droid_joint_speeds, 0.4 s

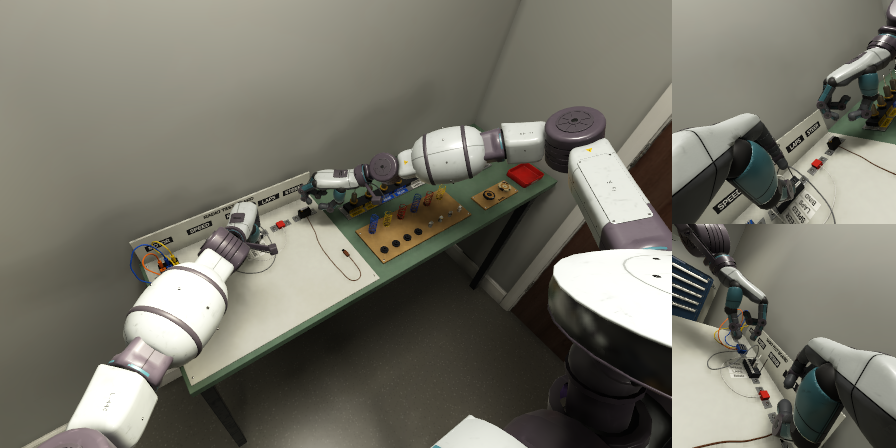R joints 120 41 -119 90 -37 4 133, 852 -59 931, 23 35 -91, 61 67 42, 9, tips 24 37 133, 26 79 135, 9 54 92. L joints 103 53 -91 101 47 -27 48, 836 139 949, 26 -28 -92, -85 39 -36, 9, tips 22 -37 153, 23 -79 155, 9 -54 93. Torso joints 455. Base. Camera 178 356 1769, 52 -39 -76, -55 -83 5

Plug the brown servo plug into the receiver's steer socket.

[0.00, -0.01, 0.08, -0.12, 0.03, 0.59, -0.10, 0.92, 0.000, 0.000, 0.000, 0.000, 0.000, 0.000, 0.000, 0.000, 0.000, -0.05, -0.01, 0.03, 0.32, -0.56, -0.18, -0.14, 0.93, 0.000, 0.000, 0.000, 0.000, 0.000, 0.000, 0.000, 0.000, 0.000, 0.000, 0.000, 0.000, 0.000]
